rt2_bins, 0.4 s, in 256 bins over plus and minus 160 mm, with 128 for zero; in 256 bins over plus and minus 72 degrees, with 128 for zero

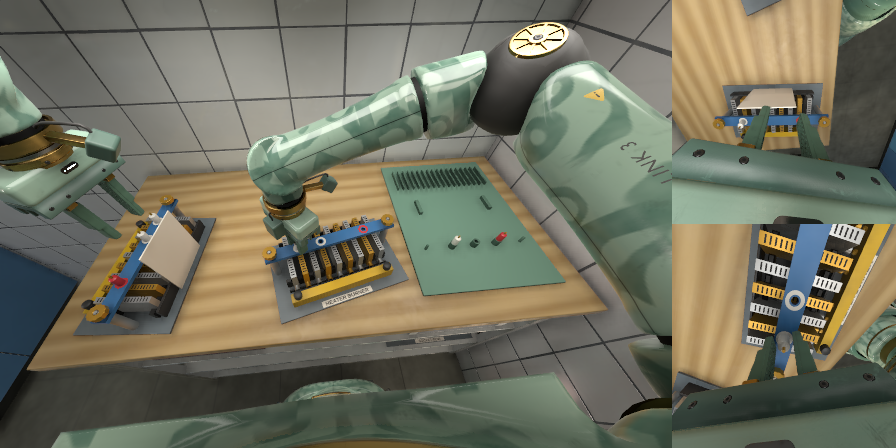R 419 51 106, 1 -1 -100, -76 -65 0, 24. L 406 310 238, 0 -1 -100, -94 33 0, 38. Base. Camera 152 -7 516, 61 -6 -79, -10 -100 0

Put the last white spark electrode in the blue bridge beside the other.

0 128 128 132 128 128 128 188 128 128 128 128 128 128 168 128 128 128
